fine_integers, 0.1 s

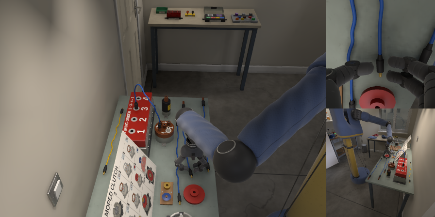R 341 -664 28, 5 4 -100, -64 77 0, 23, tips 0 -24 159, 15 22 160, -15 22 160. Base. Camera 1105 -270 1193, -60 -44 -66, -59 81 -1
34145,-66443,2785,-10465,29010,400,2317,0,-2391,15874,1517,2179,16002,-1517,2172,16011,0,0,0

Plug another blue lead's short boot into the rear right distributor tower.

34145,-66483,2226,-11126,28855,371,2338,0,-2379,15801,1517,2218,16014,-1517,2221,16065,2,2,-1
